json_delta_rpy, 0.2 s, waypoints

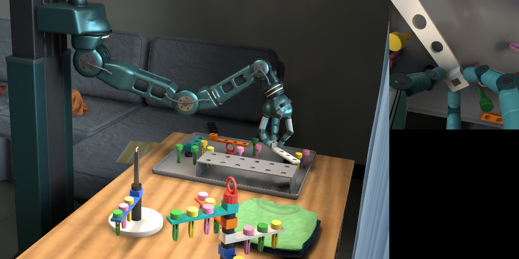R 693 102 86, 0 0 -100, -96 27 0, 27, tips 0 -21 153, 19 11 152, -19 11 152. Base. Camera 965 -1640 702, -28 90 -32, 95 31 5

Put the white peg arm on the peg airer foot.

{"arm": {"position": {"x": 0.1, "y": 0.0, "z": 14.9}, "grip": 0.08, "thumb": {"thumb_x": 0.0, "thumb_y": 6.5, "thumb_z": -2.4}, "index": {"index_x": -6.1, "index_y": -3.0, "index_z": -2.7}, "middle": {"middle_x": 7.0, "middle_y": -6.0, "middle_z": -3.0}}, "base": {"forward": 0.1, "left": 0.0, "turn_left": 0.0}}
